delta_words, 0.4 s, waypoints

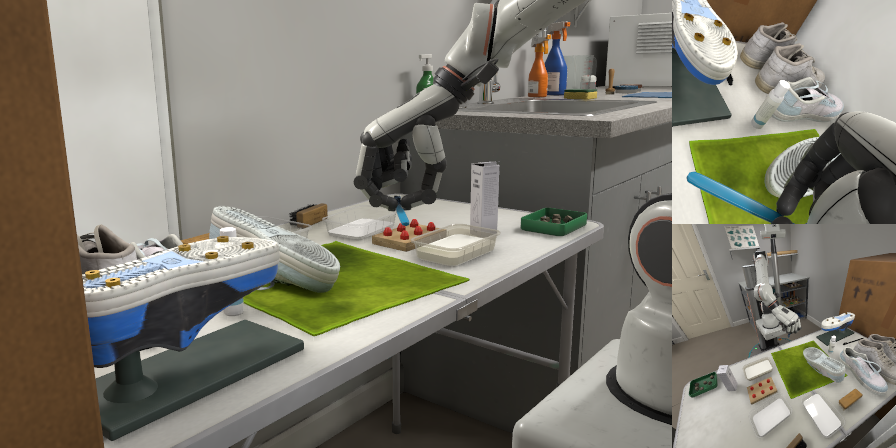R 88 229 980, -2 100 -4, -99 -1 12, 0, tips 24 51 155, 26 76 158, 10 63 90, -15 61 80, -31 60 72. Base. Camera 1072, -1 24 97, 100 3 0

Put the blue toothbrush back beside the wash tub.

R right 124 down 34 away 108 tipnear 1 cw 23 tipright 1t502512494i502489494m500500500r501500500l501500500 B500500500
